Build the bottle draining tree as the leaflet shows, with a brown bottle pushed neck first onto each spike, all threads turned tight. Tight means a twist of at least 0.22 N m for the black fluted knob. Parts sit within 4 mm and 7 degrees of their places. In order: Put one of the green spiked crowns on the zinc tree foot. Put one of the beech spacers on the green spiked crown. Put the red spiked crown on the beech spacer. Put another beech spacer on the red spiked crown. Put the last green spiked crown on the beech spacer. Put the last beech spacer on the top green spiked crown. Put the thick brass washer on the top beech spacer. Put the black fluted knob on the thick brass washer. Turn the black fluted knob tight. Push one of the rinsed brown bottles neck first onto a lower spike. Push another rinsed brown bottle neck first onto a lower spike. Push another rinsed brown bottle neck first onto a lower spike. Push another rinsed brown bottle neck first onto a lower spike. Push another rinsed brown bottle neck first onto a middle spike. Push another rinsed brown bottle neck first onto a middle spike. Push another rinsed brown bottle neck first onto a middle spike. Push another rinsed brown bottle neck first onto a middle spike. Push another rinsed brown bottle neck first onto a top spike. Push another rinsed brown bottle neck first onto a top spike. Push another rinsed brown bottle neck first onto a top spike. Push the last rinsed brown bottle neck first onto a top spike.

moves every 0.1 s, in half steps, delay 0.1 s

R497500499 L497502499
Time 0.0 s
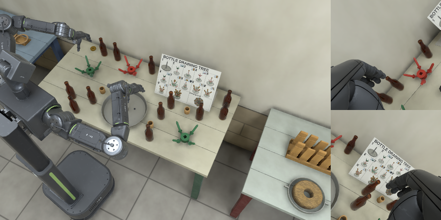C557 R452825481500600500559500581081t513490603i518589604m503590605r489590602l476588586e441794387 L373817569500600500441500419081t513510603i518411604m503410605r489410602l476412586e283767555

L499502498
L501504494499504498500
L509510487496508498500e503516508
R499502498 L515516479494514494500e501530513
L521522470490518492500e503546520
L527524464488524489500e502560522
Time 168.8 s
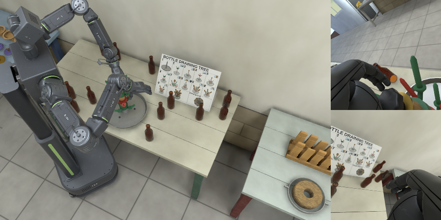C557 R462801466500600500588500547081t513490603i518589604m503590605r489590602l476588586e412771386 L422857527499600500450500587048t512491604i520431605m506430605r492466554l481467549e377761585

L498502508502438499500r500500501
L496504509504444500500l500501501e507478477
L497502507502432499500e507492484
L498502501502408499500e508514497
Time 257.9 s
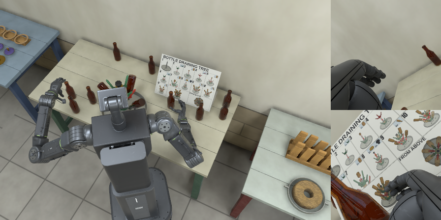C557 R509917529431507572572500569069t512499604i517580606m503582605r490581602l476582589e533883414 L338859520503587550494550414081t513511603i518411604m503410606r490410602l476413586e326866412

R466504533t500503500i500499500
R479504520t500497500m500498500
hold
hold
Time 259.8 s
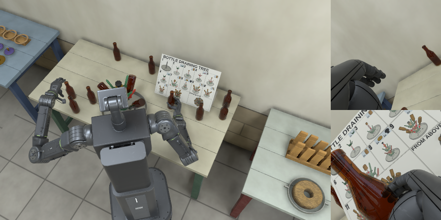C557 R503917535431507572572500569042t514513604i518567606m503567605r489568602l476566592e527889420 L338859520504587550494550414081t513511603i518411604m503410606r490410602l476413586e326866412

Rt500535489m501487497
R502486499
R501466497500498500500
R497442492501494494500
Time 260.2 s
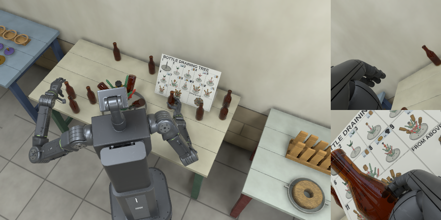C557 R503916535431507572572500570042t514512605i518566605m503567605r489568602l477566592e527889419 L338859520503587550494550414081t513511603i518411604m503410606r490410602l476413586e326866412

R491424482506488487500
R485426469510478475500
R477436453514468463500
R467446436520458450500
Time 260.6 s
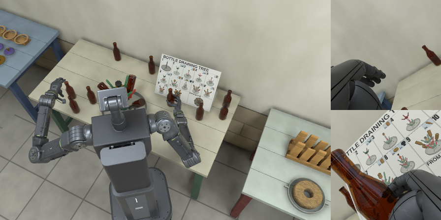C557 R502905531426512566566492575042t514512605i518566605m504567605r489568602l477566592e530886415 L338859520504587550494550414081t513511603i518411604m503410606r490410602l476413586e326866412

R453450421526450439500
R441452410533446432500
R431452404538444429500
R429456405543446429500
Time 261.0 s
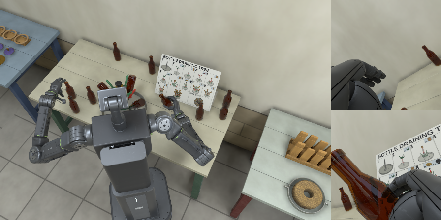C557 R494897518419532549536462585042t514512605i518566605m504567605r489568602l477566592e546872413 L338859520504587550494550414081t513511603i518411604m503410606r490410602l476413586e326866412

R427464406547450428500t499535489r501494499
R430476411553454429500
R432486418558458431500
R434496425562460433500
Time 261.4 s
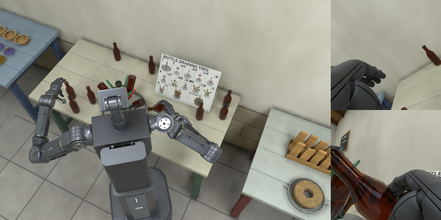C557 R482892503425553538492434575042t513512604i518566605m504566605r490567602l477566592e555860412 L338859520503587550494550414081t513511603i518411604m503410606r490410602l476413586e326866412

R437506433565464434500
R438516439568468436500
R441522447571470437500
R439526456575472439500
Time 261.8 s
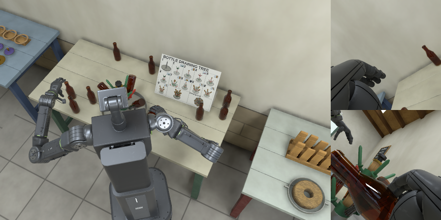C557 R472893492439564547452423543042t513512604i518566605m504566605r490567602l477566592e556857411 L338859520503587550494550414081t513511603i518411604m503410606r490410602l476413586e326866412

R439528463576474441500
R436528469577478442500
R433528476578478444500
R430524482581480445500
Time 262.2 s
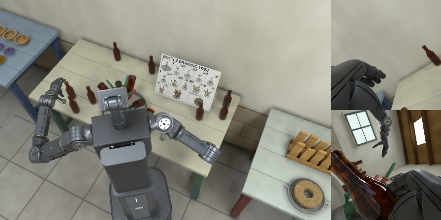C557 R462897487453558567424435503042t513512604i518566605m504566605r490567602l477566592e553862411 L338859520503587550494550414081t513511603i518411604m503410606r490410602l476413586e326866412

R426520487582480446500
R421510491584482450500
R414500495585480451500
R408486496586480453500
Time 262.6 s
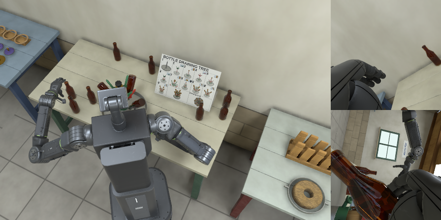C557 R450899486460535585410467471042t513512604i518566605m504566605r490567602l477566592e547870414 L338859520503587550494550414081t513511603i518411604m503410606r490410602l476413586e326866412

R400472499586480456500
R391456500588480459500
R384440499587478462500
R379432503582478465500
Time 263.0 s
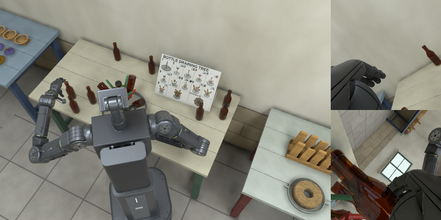C557 R433893486456502590411508456042t513512604i518566605m504566605r490567602l477566592e543879430 L338859520503587550494550414081t513511603i518411604m503410606r490410602l476413586e326866412

R377428506577478468500
R383432509567480475500
R395438509556482479500
R418458512543486485500
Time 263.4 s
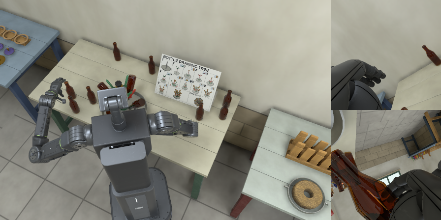C557 R413880488445474580419541458042t513512604i518566605m504566605r490567602l477566592e531884460 L338859520503587550494550414081t513511603i518411604m503410606r490410602l476413586e326866412

R443478514530488488500
R467500518519492493500
R487514520
R498518515
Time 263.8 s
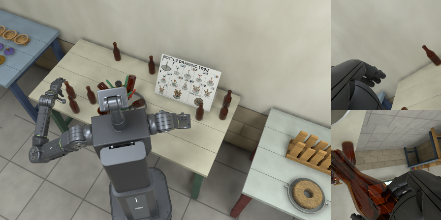C557 R403876490439465571424552461042t513512604i518566605m504566605r490567602l477566592e521883473 L338859520503587550494550414081t513511603i518411604m503410606r490410602l476413586e326866412

R503512508502498499500
hold
hold
hold
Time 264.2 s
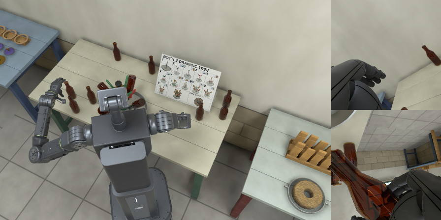C557 R403878492438464570425553461042t513512604i518566605m504566605r490567602l477566592e521883473 L338859520504587550494550414081t513511603i518411604m503410606r490410602l476413586e326866412

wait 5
R502502499
R503506501
R502510503498500501500
R503512505
R503512505
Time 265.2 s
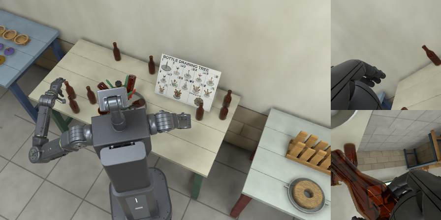C557 R403879492438465570425553461042t513512604i518566605m504566605r490567602l477566592e521883473 L338859520504587550494550414081t513511603i518411604m503410606r490410602l476413586e326866412

R504514507
R504514507
R506514506
R506512506
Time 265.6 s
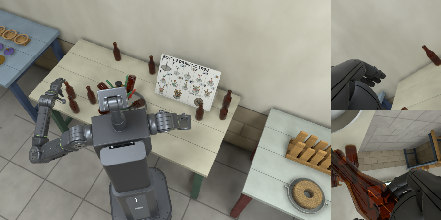C557 R404881493438465570425553460042t513512604i518566605m504566605r490567602l477566592e522883472 L338859520504587550494550414081t513511603i518411604m503410606r490410602l476413586e326866412

R506514506
R503512505
hold
R503504501
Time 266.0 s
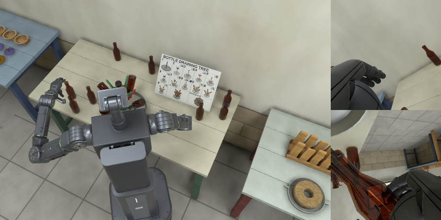C557 R404883494438465570425553460042t513512604i518566605m504566605r490567602l477566592e522884471 L338859520504587550494550414081t513511603i518411604m503410606r490410602l476413586e326866412

hold
hold
hold
R506518510
R512536523
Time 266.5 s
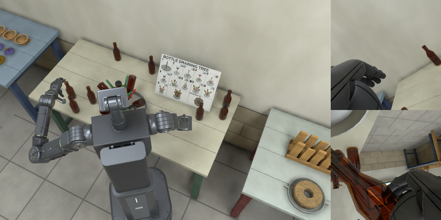C557 R405883495438465570425553460042t513512604i518566605m504566605r490567602l477566592e522884470 L338859520504587550494550414081t513511603i518411604m503410606r490410602l476413586e326866412

R518556533
R521562537
R517556532
R515544524
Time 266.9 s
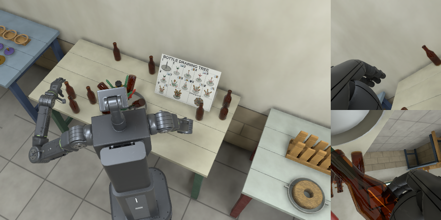C557 R407890499438464570425553460042t513512604i518566605m504566605r490567602l477566592e524886465 L338859520504587550494550414081t513511603i518411604m503410606r490410602l476413586e326866412

R511528514
hold
hold
hold
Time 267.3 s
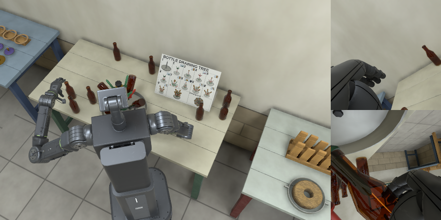C557 R409895503438465570425553460042t513512604i518566605m504566605r490567602l477566592e523888459 L338859520504587550494550414081t513511603i518411604m503410606r490410602l476413586e326866412

hold
hold
R502502499t500524495i499487498m500491498r501497500l500499500 L487508499507490493500
R502504496t500506500i500497500m500498500r500499500 L472516496517480485500
Rt500499500i500501500m500501500r500501500l500501500 L449530494529468470500
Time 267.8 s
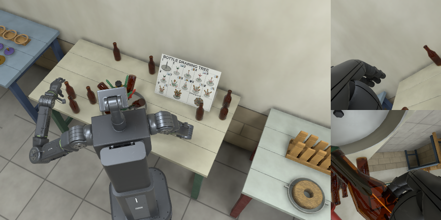C557 R409895503438465570425553460042t513511604i518566605m503566605r490568602l477566592e523888459 L336859520504585552497552415081t513511603i518411604m503410606r490410602l476413586e326867412

R504504495t500499500i500501500m500501500r500501500l500502500 L432540493539458461500
Rt500499500i500502500m500502500r500502500 L418554490546450452500
R507504496t500498500i500502500m500502500r500503500l500503500 L415566485550448445500
R515508486t500493500i500507500m500507500r500507500l500507500 L420578482553450438500
